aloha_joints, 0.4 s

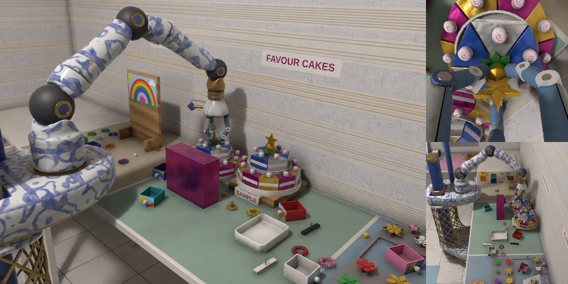R joints -7 48 -23 80 21 55 -26, 606 -72 909, 0 0 -100, 100 9 0, 21, tips 0 -19 145, 17 10 146, -15 7 145. Torso joints 557. Base. Camera -321 -969 1391, 67 65 -36, 70 -71 2
[-0.121, 0.844, -0.401, 1.400, 0.359, 0.966, -0.455, 0.15, 0.000, -0.019, 0.145, 0.017, 0.010, 0.146, -0.015, 0.007, 0.145, 0.557, 0.000, 0.000, 0.000]

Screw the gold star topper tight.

[-0.254, 0.901, -0.623, 1.398, 0.561, 1.025, 0.394, 0.04, 0.000, -0.010, 0.140, 0.002, 0.003, 0.138, 0.001, 0.000, 0.137, 0.556, 0.000, 0.000, 0.000]
